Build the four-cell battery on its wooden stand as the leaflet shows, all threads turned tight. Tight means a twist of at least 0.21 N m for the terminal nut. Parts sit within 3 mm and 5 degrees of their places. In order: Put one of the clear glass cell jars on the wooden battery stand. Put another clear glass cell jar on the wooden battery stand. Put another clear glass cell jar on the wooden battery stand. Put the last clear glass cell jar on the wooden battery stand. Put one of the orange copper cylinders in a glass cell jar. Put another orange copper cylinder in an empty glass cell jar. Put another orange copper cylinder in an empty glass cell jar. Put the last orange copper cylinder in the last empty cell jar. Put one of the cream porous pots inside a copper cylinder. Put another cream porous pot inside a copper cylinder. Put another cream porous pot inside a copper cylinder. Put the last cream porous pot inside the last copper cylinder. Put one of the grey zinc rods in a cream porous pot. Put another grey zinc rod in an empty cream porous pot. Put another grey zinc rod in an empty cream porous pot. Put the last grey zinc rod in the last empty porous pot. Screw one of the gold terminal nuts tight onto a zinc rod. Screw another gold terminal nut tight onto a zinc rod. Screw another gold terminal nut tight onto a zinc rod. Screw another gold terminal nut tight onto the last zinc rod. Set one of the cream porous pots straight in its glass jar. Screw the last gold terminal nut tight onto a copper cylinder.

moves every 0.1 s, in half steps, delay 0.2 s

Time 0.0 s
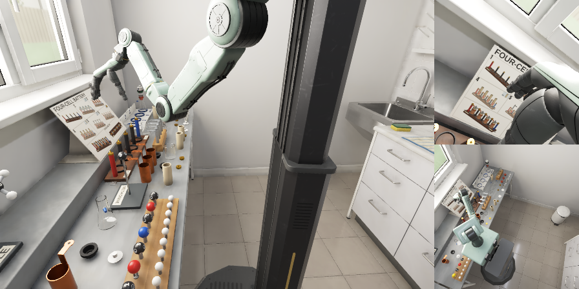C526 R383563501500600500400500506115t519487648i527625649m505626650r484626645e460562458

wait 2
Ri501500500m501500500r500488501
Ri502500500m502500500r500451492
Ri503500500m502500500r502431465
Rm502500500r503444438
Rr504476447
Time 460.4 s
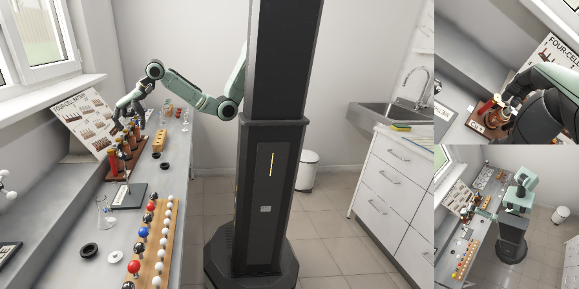C526 R411590478500600500400500494069t519512649i531600650m508600650r487548579e512577504

hold
R499502499
hold
hold
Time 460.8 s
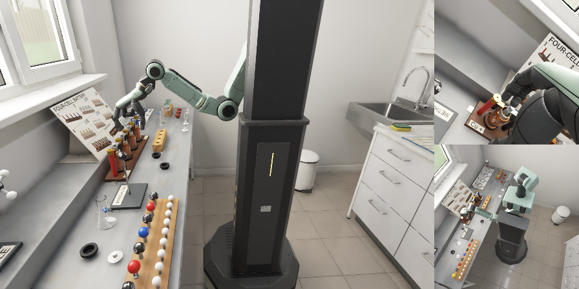C526 R410590478500600500400500494069t519512649i531600650m508600650r487548579e511577504

hold
hold
hold
hold
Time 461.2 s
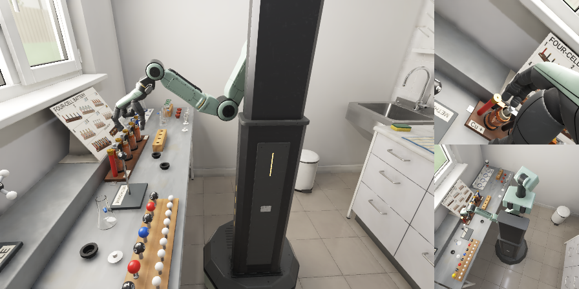C526 R410590478500600500400500494069t519512649i531600650m508600650r487548579e511577504

hold
hold
hold
hold
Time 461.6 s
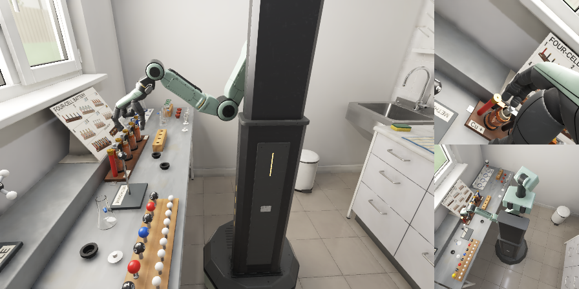C526 R410590478500600500400500494069t519512649i531600650m508600650r487548579e511577504

done
